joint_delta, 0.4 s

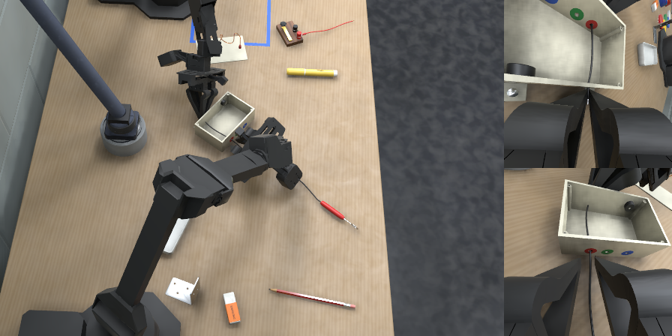R joints 50 33 95 55 56 46, 257 -15 863, -44 54 -72, 56 79 25, 16. L joints 67 11 132 101 17 123, 168 59 870, -3 -68 -73, -46 -64 62, 1. Camera 265 -842 2128, 2 52 -85, 100 3 4

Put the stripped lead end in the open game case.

L500464491346500672499
